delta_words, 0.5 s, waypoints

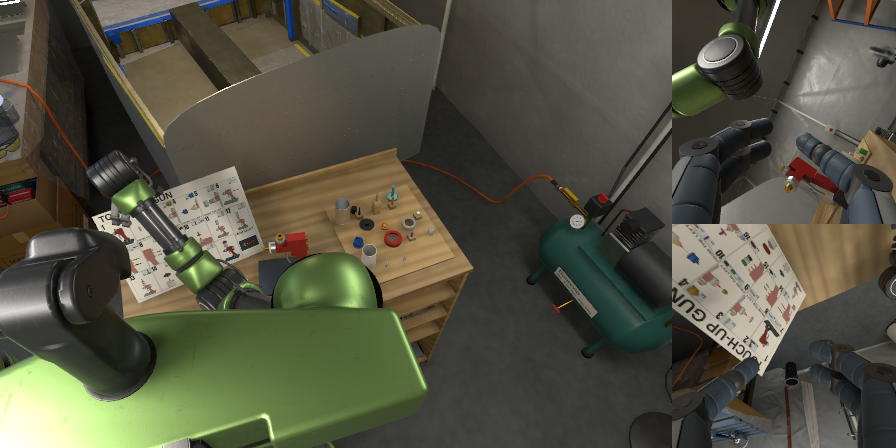R -534 820 680, -35 94 2, 1 2 -100, 45, tips 0 -32 146, 12 31 146, -12 31 147. L -346 1029 432, 82 -53 21, 56 82 -12, 22, tips 0 20 145, 12 -19 146, -12 -18 146. Base. Camera 2066, -1 79 61, 100 1 0

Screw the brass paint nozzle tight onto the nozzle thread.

R right 0 open 1t500500500i500500500m500500500 L right 86 down 4 away 177 tipnear 18 cw 16 tipleft 21 close 1t500499499i500501500m500500500 B500500500
